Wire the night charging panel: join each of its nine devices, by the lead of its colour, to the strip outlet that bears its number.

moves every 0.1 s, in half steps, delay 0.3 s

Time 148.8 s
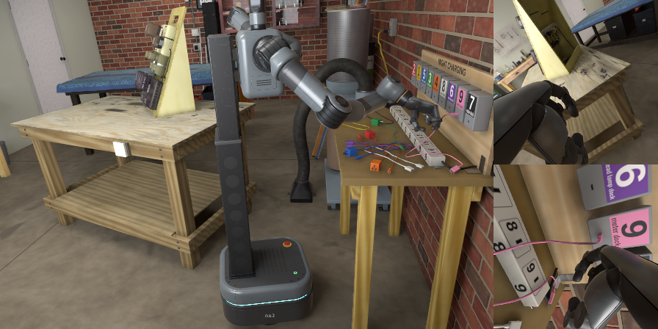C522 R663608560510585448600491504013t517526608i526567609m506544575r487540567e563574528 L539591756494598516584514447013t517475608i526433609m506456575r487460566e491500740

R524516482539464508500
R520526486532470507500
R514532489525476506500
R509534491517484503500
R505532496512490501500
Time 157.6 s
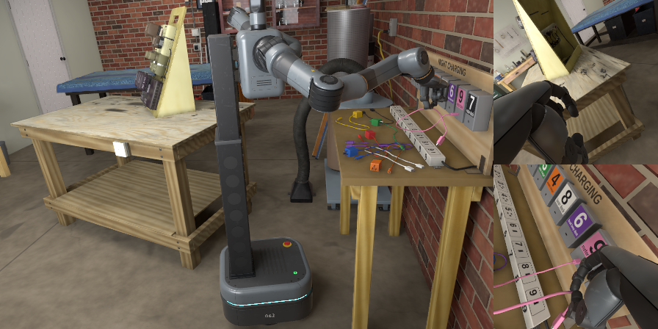C522 R660586558512599496590491542000t517537608i524549609m506545564r486543556e554555508 L539591756494598516584514447013t517475608i526433609m506456575r487460566e491500740

R476478520498530501500
R475476521499532503500
R473474522500534500500
R472476520500536500500
R472476520498536501500
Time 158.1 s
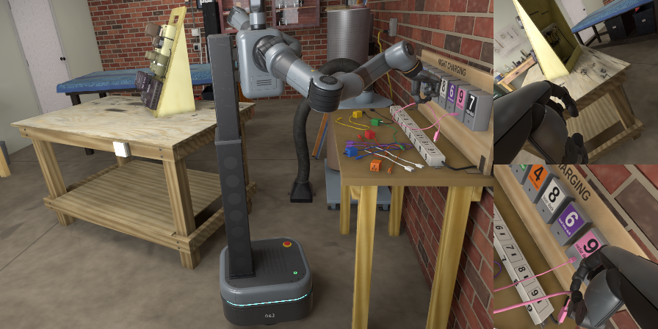C522 R655581562510599493598491520000t517537608i524549609m506545564r486543556e553555508 L539591756494598516584514447013t517475608i526433609m506456575r487460566e491500740

R472476520498534501500
R474478519498532501500
R477480518501528502500
R483484515501522502500
R486488511498518501500
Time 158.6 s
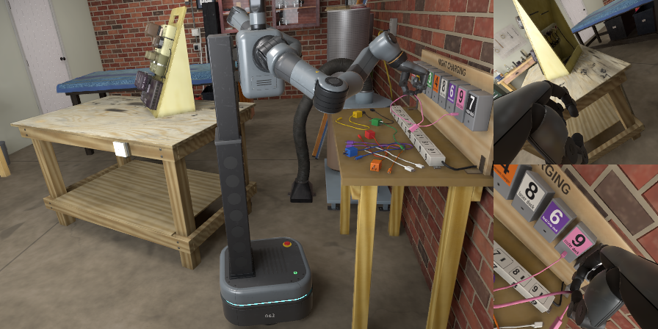C522 R647575567508599490599491487000t517537608i524549609m506545564r486543556e558557512 L539591756494598516584514447013t517475608i526433609m506456575r487460566e491500740

R490490507498512501500
R494496505501508502500
R496498502
hold
hold
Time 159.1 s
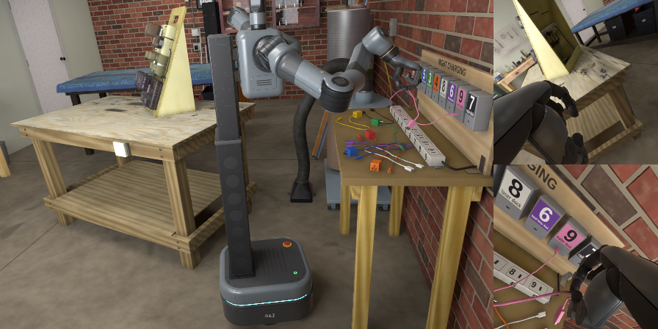C522 R643571570505599488595492470000t517537608i524549609m506545564r486543556e564558516 L539591756494598516584514447013t517475608i526433609m506456575r487460566e491500740

hold
B500500501
B500500511
B500500527
R501500502 L498500501 B500500546
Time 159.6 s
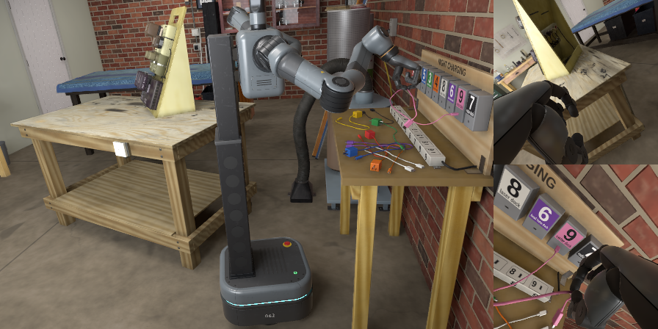C522 R643571570504599489595492469000t517537608i524549609m506545564r486543556e564558516 L539591756494598516584514447013t517475608i526433609m506456575r487460566e491500740

R501498506 L495500504 B500500558
B500500566
B500500569
L499500498 B500500567
R499500498 B500500560
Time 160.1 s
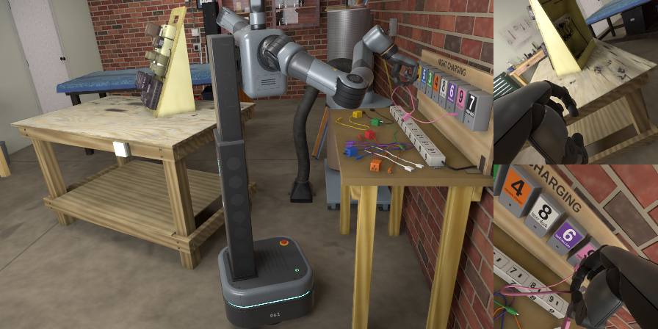C522 R649571591506599489598492483000t517537608i524549609m506545564r486543556e576558525 L520591760491598515590514459013t517475608i526433609m506456575r487460566e478499738

B500500550
B500500536
R501500497 L502500499 B500500519
hold
R502500495 L505498497
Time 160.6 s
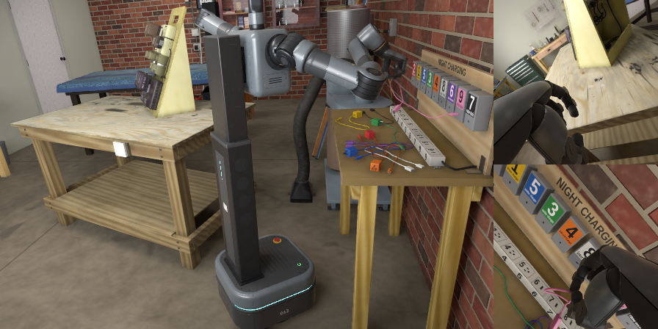C522 R652571626508599491600492505000t517537608i524549609m506545564r486543556e597558545 L489591761488598513597514480013t517475608i526433609m506456575r487460566e451499730

L504498498
hold
R498500501
Re502490495
hold
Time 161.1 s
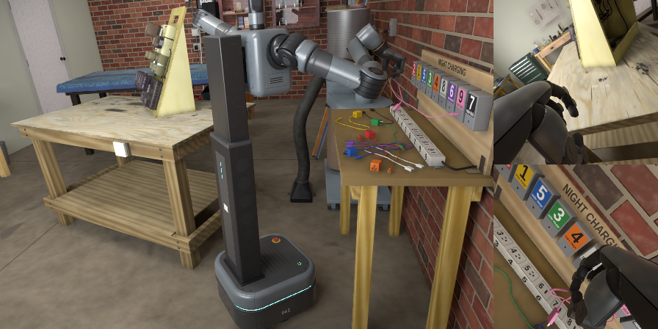C522 R653571628508599491599492507000t517537608i524549609m506545564r486543556e600558548 L487591761488598513597514482013t517475608i526433609m506456575r487460566e448499728

hold
hold
hold
R501502502500502500500
R502502504500506500500
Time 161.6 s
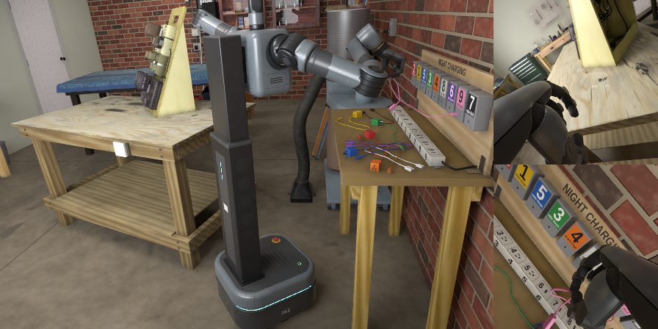C522 R652571628508599491599492507000t517537608i524549609m506545564r486543556e600557548 L487591761488598513597514482013t517475608i526433609m506456575r487460566e448500728

R502506508500512500500
R503510512500516500500
R507512514500522500500
R506514517498526501500
R508516521498532501500
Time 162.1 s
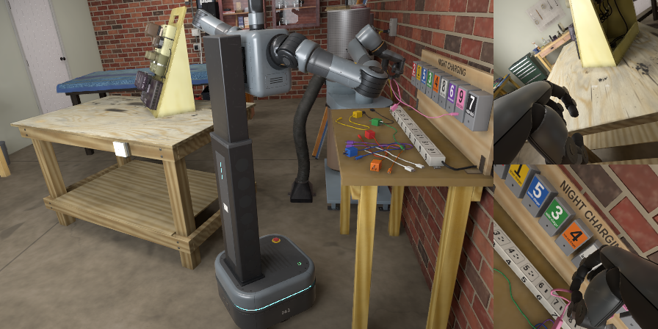C522 R653572629508599491600492501000t517537608i524549609m506545564r486543556e601557550 L487591761488598513597514482013t517475608i526433609m506456575r487460566e448500728

R509518522500534500500e519502553
R508520525500534500500e529462537
R510520524498536501500e539422526
R511518519498536501500e537416531
R511518519500536500500e528426535
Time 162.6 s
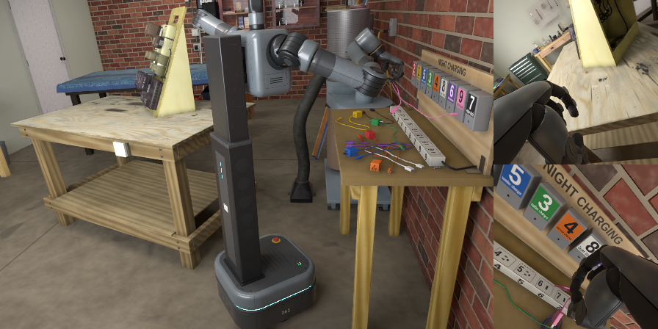C522 R655577635504599488595493470000t517537608i524549609m506545564r486543556e607557563 L487591761488598513597514482013t517475608i526433609m506456575r487460566e448499728

R510518520500538500500e522436541
R510518520500538500500e518448551
R509518522500536500500e513458554
R510518524500534500500e508464554
R511522523500534500500e505478560
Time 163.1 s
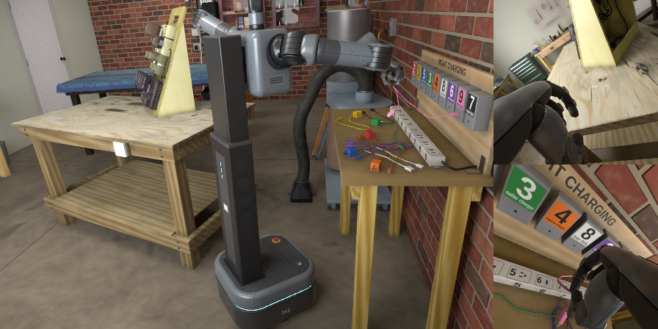C522 R657582640499599486581492442000t517537608i524549609m506545564r486543556e614540571 L487591761488598513597514482013t517475608i526433609m506456575r487460566e448499728

R511524523500536500500e500486560
R512530525500536500500e496498566
R513536527500534500500e492510566
R513538527500530500500e488508568
R510538524500528500500e486506562
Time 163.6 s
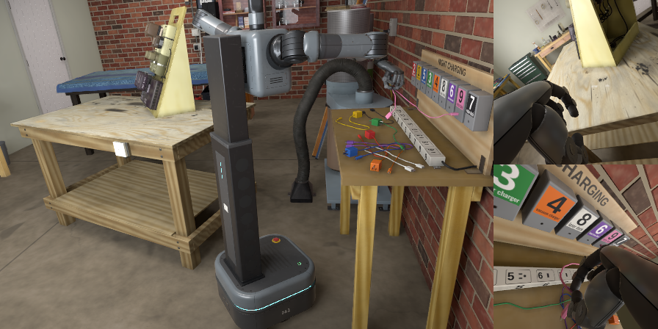C522 R660589646495599487557492418000t517537608i524549609m506545564r486543556e616532587 L487591761488598513597514482013t517475608i526433609m506456575r487460566e448499728

R510532520502522499500e487500555
R508526516500516500500e484502550
R507516510499512498500e486502536
R503512505499508498500
R502506504
